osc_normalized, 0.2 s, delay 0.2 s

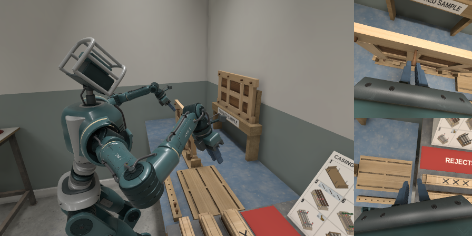R 405 -401 296, 42 -11 -90, 5 -99 14, 22. L 573 312 280, 60 -16 -78, -26 -97 0, 12. Base. Camera -16 -929 692, 42 85 -33, 89 -45 -3

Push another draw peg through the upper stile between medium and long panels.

[0.000, 0.000, 0.000, 0.000, 0.000, 0.000, 0.59, 0.054, -0.012, 0.000, 0.000, 0.000, 0.000, 1.00, 0.000, 0.000, 0.000]
